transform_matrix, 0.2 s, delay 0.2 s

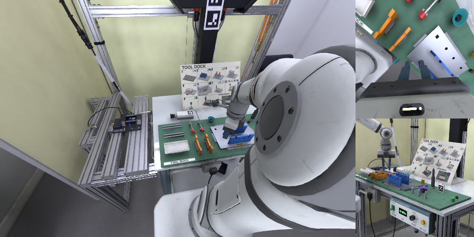R 328 -150 108, 0 -1 -100, 78 -63 1, 26. Camera 4 137 562, 71 -12 -69, -16 -99 0
matrix: 0.626 0.779 0.004 0.328 0.779 -0.626 -0.010 -0.150 -0.005 0.009 -1.000 0.108; gripper: 0.026

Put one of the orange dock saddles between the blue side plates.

matrix: 0.923 0.385 0.002 0.332 0.385 -0.923 0.000 -0.066 0.001 0.001 -1.000 0.101
